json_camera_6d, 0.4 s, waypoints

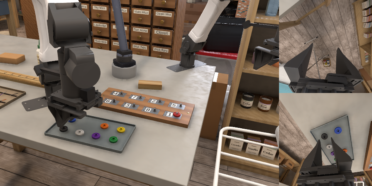R -193 69 635, -4 89 45, 47 -38 79, 34. L 415 -97 829, -3 87 49, 85 -23 47, 75. Camera 388, 4 -89 -45
{"right": {"position": [-0.193, 0.069, 0.635], "rotation": [-0.881, -0.243, 0.407, 0.472, -0.381, 0.795], "gripper": 0.034}, "left": {"position": [0.415, -0.097, 0.829], "rotation": [-0.522, -0.437, 0.732, 0.852, -0.234, 0.468], "gripper": 0.075}}

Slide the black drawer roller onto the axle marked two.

{"right": {"position": [-0.198, 0.077, 0.640], "rotation": [-0.885, -0.242, 0.397, 0.464, -0.385, 0.798], "gripper": 0.033}, "left": {"position": [0.415, -0.097, 0.829], "rotation": [-0.522, -0.437, 0.732, 0.852, -0.234, 0.468], "gripper": 0.075}}
